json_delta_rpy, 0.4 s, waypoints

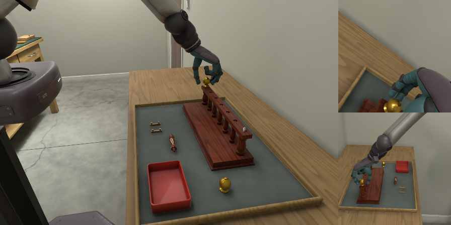R 639 153 987, -2 -1 -100, 100 -6 -1, 36, tips 15 21 124, 24 72 126, 6 72 126, -10 39 64, -21 38 58. Base. Camera 393 -567 1265, 13 87 -48, 99 -16 -2

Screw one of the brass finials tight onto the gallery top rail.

{"arm": {"position": {"x": -0.4, "y": 0.9, "z": 1.1}, "rotation": {"roll": 0.5, "pitch": -0.3, "yaw": 36.0}, "thumb": {"thumb_x": -0.5, "thumb_y": 0.4, "thumb_z": 0.2}, "index": {"index_x": 0.0, "index_y": -0.1, "index_z": 0.0}, "middle": {"middle_x": 0.0, "middle_y": -0.2, "middle_z": 0.2}, "ring": {"ring_x": 0.0, "ring_y": 1.1, "ring_z": 2.0}, "little": {"little_x": 0.0, "little_y": 1.0, "little_z": 1.0}}}
